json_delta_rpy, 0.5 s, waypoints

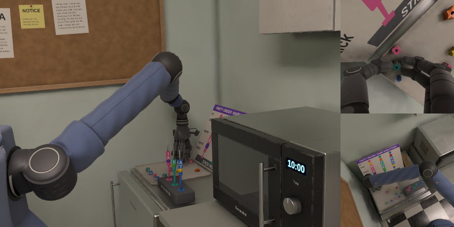R 844 -634 13, -5 1 -100, -90 44 5, 18, tips 0 -21 159, 15 20 161, -15 19 160. Base. Camera -1040 -617 597, 98 2 -18, 1 -100 -5

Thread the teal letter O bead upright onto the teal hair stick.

{"arm": {"position": {"x": -0.5, "y": 0.4, "z": -3.7}, "rotation": {"roll": 0.0, "pitch": -0.1, "yaw": 0.0}, "grip": 0.06, "thumb": {"thumb_x": 0.0, "thumb_y": 5.5, "thumb_z": 0.0}, "index": {"index_x": 0.0, "index_y": -5.0, "index_z": 0.0}, "middle": {"middle_x": 0.0, "middle_y": -4.5, "middle_z": 0.0}}}
